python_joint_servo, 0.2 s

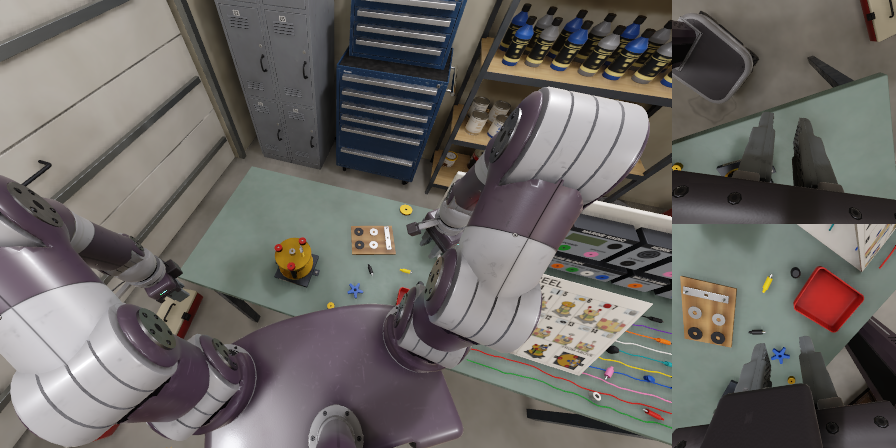R joints 36 -1 29 127 3 24 40, 265 -334 282, 2 1 -100, -98 -19 -2, 31. L joints 32 6 39 113 0 22 -92, 304 340 241, 0 0 -100, 87 50 0, 22. Torso joints 893. Base. Camera 10 -15 896, 53 -12 -84, -22 -98 0
right.servo_j([0.637, -0.012, 0.511, 2.217, 0.056, 0.414, 0.691])
right.gripper.move(0.031)
left.servo_j([0.555, 0.102, 0.681, 1.977, -0.004, 0.377, -1.602])
left.gripper.move(0.022)
torso.move(0.893)
base.move(0.000, 0.000, 0.000)

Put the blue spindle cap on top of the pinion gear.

right.servo_j([0.883, 0.001, 0.488, 2.184, 0.014, 0.459, 0.480])
right.gripper.move(0.034)
left.servo_j([0.554, 0.101, 0.682, 1.978, -0.007, 0.376, -1.597])
